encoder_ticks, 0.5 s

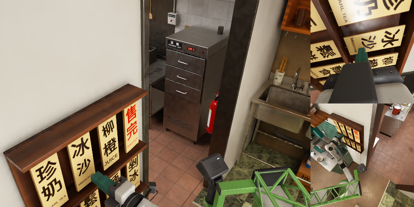R joints -112 97 -4 55 -69 -79 -62, 308 622 1596, 71 70 5, -4 -4 100, 0. Torso joints 402. Camera -212 537 2175, 83 -12 -54, -14 -99 2
778,3151,2008,2669,1260,1144,1342,0,402

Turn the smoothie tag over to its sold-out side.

791,3227,1979,2436,1263,1196,1496,0,402
